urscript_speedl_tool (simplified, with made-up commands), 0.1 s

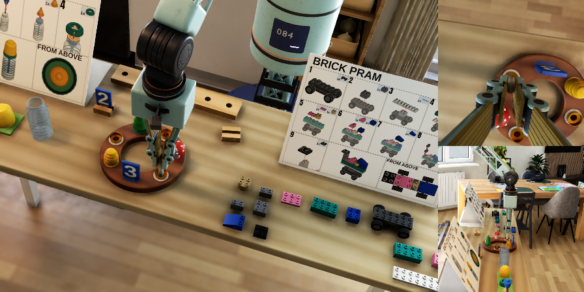R -36 1030 830, 0 100 0, -96 0 28, 11. Camera 1123, 8 76 65, 100 -10 0

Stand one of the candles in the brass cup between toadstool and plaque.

speedl(in_tool([-0.003, -0.003, 0.004, 0.00, 0.00, 0.00]), a=5)
rq_move(243)
